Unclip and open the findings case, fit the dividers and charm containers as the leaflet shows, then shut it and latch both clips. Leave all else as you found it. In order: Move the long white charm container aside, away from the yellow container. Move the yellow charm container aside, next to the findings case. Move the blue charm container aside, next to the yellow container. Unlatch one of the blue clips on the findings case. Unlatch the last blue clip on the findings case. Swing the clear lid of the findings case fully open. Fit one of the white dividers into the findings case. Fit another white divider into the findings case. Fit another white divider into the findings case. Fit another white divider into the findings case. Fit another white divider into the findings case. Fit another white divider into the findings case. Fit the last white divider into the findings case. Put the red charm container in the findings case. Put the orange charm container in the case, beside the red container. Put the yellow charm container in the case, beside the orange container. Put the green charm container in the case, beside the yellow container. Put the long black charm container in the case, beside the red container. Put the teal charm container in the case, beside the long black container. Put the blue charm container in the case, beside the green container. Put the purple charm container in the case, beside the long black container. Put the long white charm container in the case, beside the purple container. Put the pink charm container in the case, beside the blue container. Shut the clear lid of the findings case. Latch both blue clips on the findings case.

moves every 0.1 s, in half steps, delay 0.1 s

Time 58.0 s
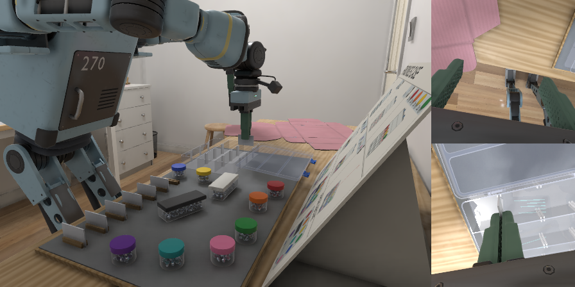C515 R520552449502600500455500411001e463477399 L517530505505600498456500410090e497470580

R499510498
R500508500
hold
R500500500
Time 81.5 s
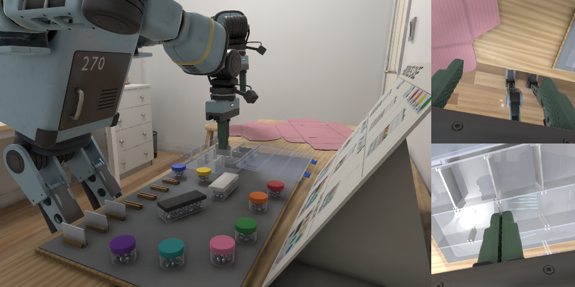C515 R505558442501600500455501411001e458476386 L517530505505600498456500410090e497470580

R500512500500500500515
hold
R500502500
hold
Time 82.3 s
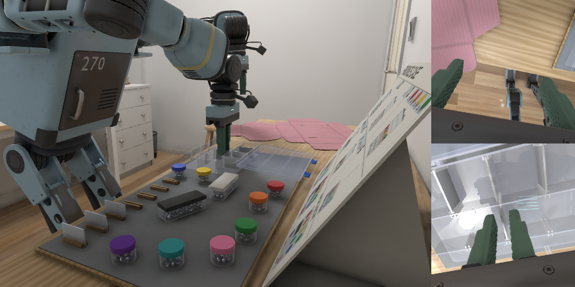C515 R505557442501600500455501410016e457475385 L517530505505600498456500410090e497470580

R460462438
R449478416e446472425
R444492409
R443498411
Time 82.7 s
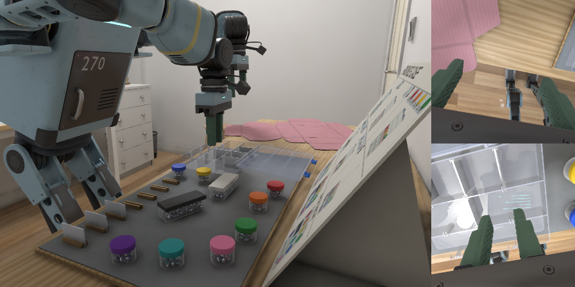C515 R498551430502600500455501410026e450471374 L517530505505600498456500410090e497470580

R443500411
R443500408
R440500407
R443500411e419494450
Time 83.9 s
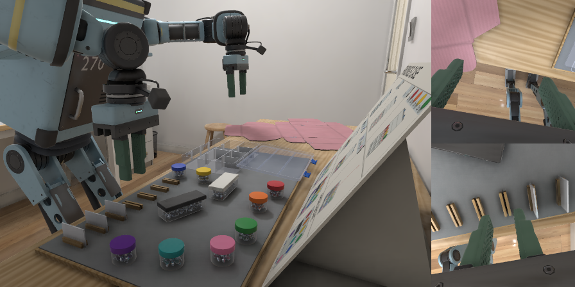C515 R462551371501600499455500410026e393472342 L517530505505600498456500410090e497470580

R487524475
R497518492
hold
hold
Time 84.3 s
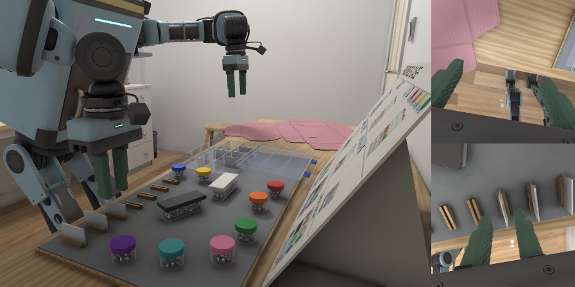C515 R457555364501600499455499410026e388473342 L517530505505600498456500410090e497470580

hold
R499514498501498502494
R499528498501496502488
R499532498
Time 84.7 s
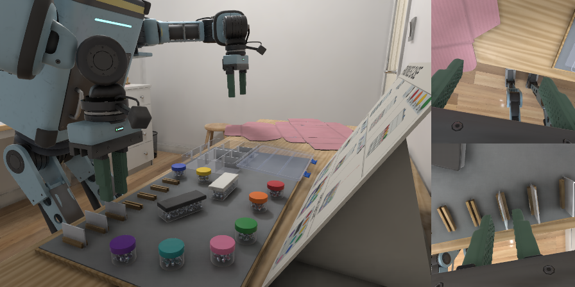C515 R457557364500600499456499410016e388473342 L517530505505600498456500410090e497470580

R500524500
R500514500
hold
R500500500
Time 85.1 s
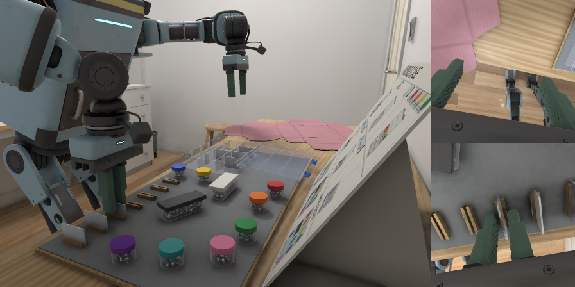C515 R457561364500600499457499410014e390475342 L517530505505600498456500410090e497470580

R500500500500500500486
hold
hold
hold
hold
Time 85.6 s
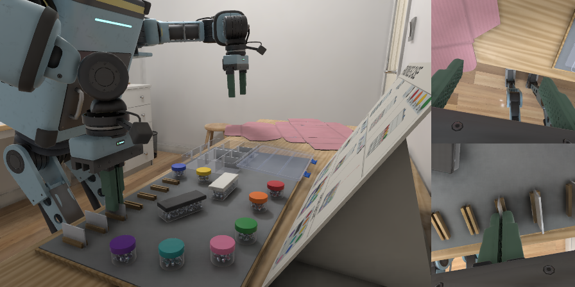C515 R457561364500600499457499410001e390475342 L517530505505600498456500410090e497470580

hold
R500476500
R502452503
R515438524
R528440549
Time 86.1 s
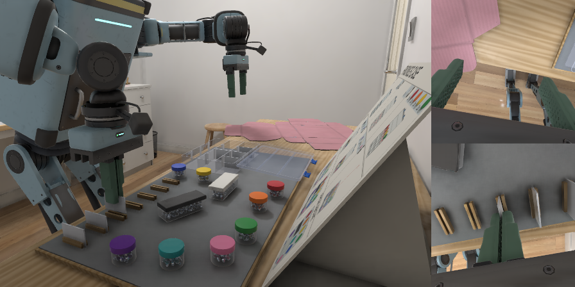C515 R457556364500600499457500410001e388474342 L517530505505600498456500410090e497470580

R544462572e565476508
R554486585e593478516
R560498593500502500500e604482524
R560500593e601488531
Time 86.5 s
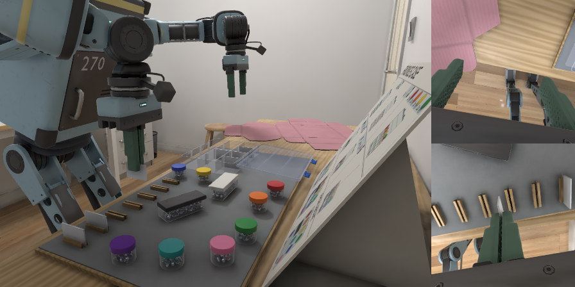C515 R466548378500600499457499410001e401469344 L517530505505600498456500410090e497470580

R560500593e597492536
R558502594e599496545
R560500593e596500551
R558498591e590500556
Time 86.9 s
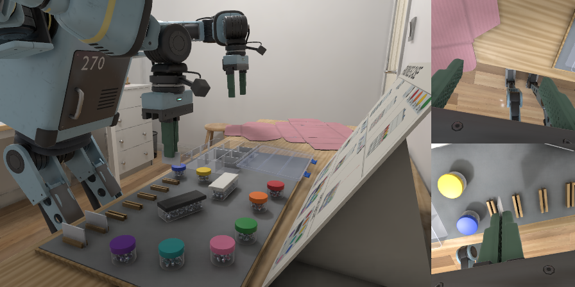C515 R478548398500600499456500410001e422467352 L517530505504600498456500410090e497470580

R560498593e583498561
R560500593500502497500
R556502588
R548510576
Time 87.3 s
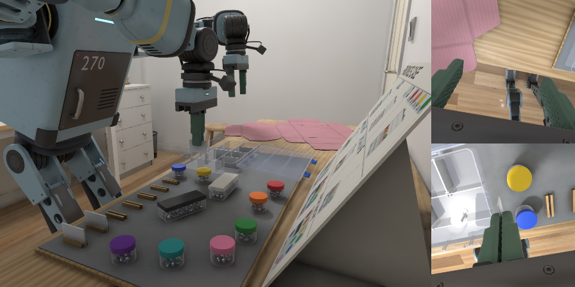C515 R493548421501600499455500411001e445468368 L517530505505600498456500410090e497470580

R536512553
R518520529
R507514510
R502506503
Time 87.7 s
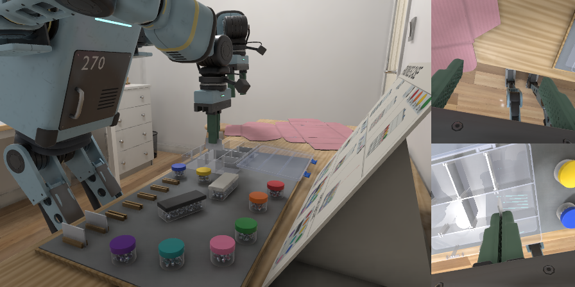C515 R499550431501600500455500411001e450470375 L517530505505600498456500410090e497470580

hold
hold
R500504497
R502510499
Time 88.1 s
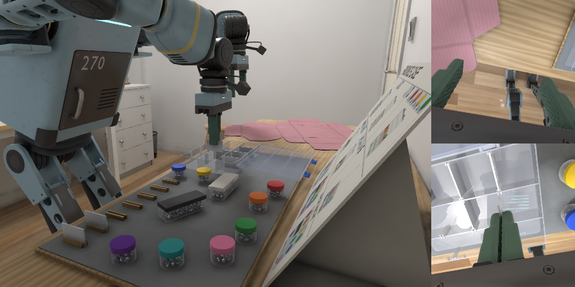C515 R499551431502600500455501411001e451471375 L517530505505600498456500410090e497470580

R502514499498500501500
R500514500
hold
hold
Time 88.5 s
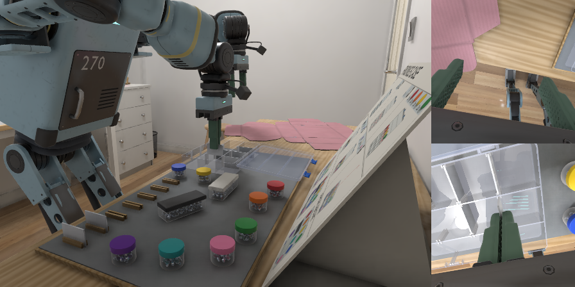C515 R499554431501600499455500411001e451473376 L517530505505600498456500410090e497470580

hold
R500512500
R500524500
R500530500
R500526500
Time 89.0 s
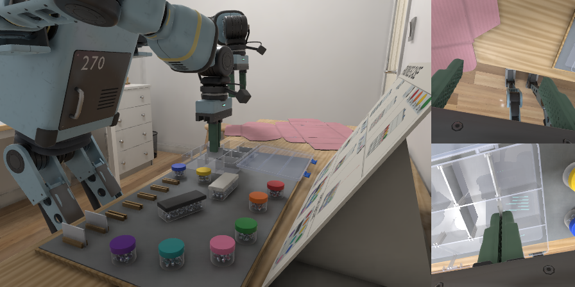C515 R499557431501600499455500411001e452475377 L517530505505600498456500410090e497470580

R500520500
R500512500500500500515
R500506500
Re502494503
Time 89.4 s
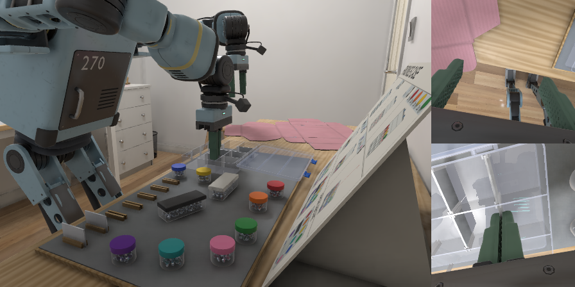C515 R499561431501600499455500411001e452477377 L517530505505600498456500410090e497470580

hold
R500496500
R500478500
R498458494500500500510
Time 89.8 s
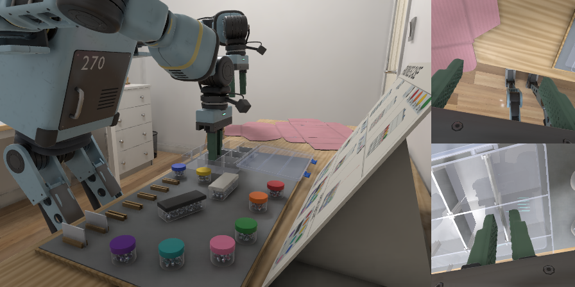C515 R499561431501600499455500411016e452476377 L517530505505600498456500410090e497470580

R482452468
R461460439
R450476420
R444492412
